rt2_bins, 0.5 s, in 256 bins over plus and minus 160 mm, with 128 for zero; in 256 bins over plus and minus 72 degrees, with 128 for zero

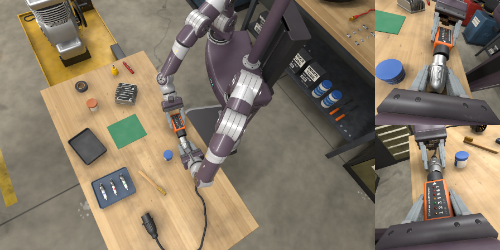R 342 225 27, -16 80 -57, 98 19 0, 56. L 323 343 25, 13 -82 -56, -97 -21 8, 44. Base. Camera 465 681 1060, -15 -39 -91, -98 18 9

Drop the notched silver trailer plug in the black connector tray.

0 128 128 128 128 128 128 130 126 137 164 128 128 128 163 128 128 128
